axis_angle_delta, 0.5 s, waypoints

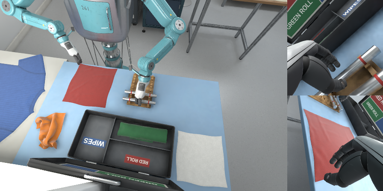R 294 -121 908, 2 2 -100, 71 71 3, 24, tips 15 27 125, 21 66 125, 4 66 125. L 516 329 908, 0 0 -100, -100 2 0, 31, tips 15 -24 124, 21 -69 125, 4 -69 125. Base. Camera 894 385 1683, -46 -4 -89, -14 99 3

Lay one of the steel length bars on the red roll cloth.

right position: 0.0 -2.4 0.0; gripper: 2.4; thumb: 0.1 0.0 0.0; index: 0.0 0.0 0.0; middle: 0.0 0.0 0.0
left position: 0.0 0.0 -2.3; rotation: 0.29 -0.95 -0.11 0.1; thumb: 0.0 0.0 0.0; index: 0.0 0.0 0.0; middle: 0.0 0.0 0.0
base: 0.0 0.0 0.0
